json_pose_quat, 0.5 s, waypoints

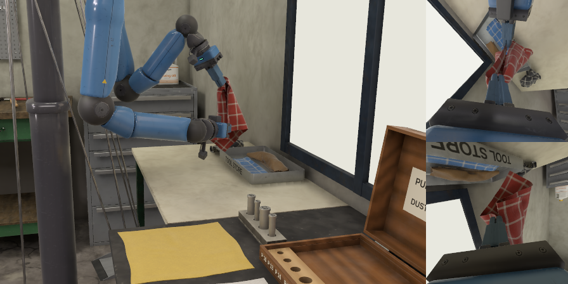R 467 3 967, 70 70 -14, -70 71 0, 2. L 452 36 1127, 54 0 -84, -54 76 -35, 2. Base. Camera -31 -1522 1289, 27 93 -23, 96 -28 1
{"right": {"position": [0.467, 0.003, 0.967], "rotation": [0.608, -0.287, 0.697, 0.250], "gripper": 0.002}, "left": {"position": [0.452, 0.036, 1.127], "rotation": [0.267, -0.329, 0.901, -0.097], "gripper": 0.002}, "base": [0.000, 0.000, 0.000]}

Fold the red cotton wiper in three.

{"right": {"position": [0.462, 0.015, 0.954], "rotation": [0.604, -0.227, 0.735, 0.209], "gripper": 0.000}, "left": {"position": [0.451, 0.040, 1.127], "rotation": [0.272, -0.275, 0.919, -0.080], "gripper": 0.000}}
